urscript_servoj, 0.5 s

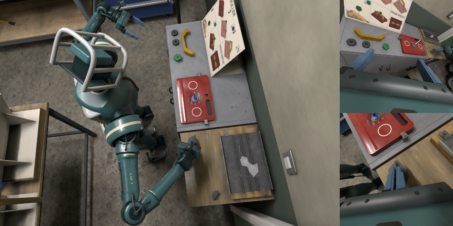R joints 85 109 -111 133 -79 35 -43, 311 -317 67, 41 51 -76, 77 -64 0, 3. L joints -36 45 71 139 -68 79 -8, 294 331 250, 62 -59 -52, -53 -80 28, 110. Torso joints 457. Base. Camera 224 -544 1269, 3 33 -94, 91 -39 -11
servoj([1.4818, 1.9078, -1.9405, 2.3145, -1.3721, 0.6141, -0.7470]) # right
rq_move(249) # right
servoj([-0.6338, 0.7928, 1.2342, 2.4204, -1.1832, 1.3815, -0.1416]) # left
rq_move(0) # left
set_torso([0.457])
set_base([0.000, 0.000, 0.0000])

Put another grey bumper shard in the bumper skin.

servoj([1.5385, 1.8704, -1.8522, 2.3617, -2.0320, 0.6716, 0.3747]) # right
rq_move(255) # right
servoj([-0.6277, 0.7985, 1.2381, 2.4193, -1.1799, 1.3862, -0.1330]) # left
set_torso([0.454])
set_base([0.000, 0.000, 0.0001])
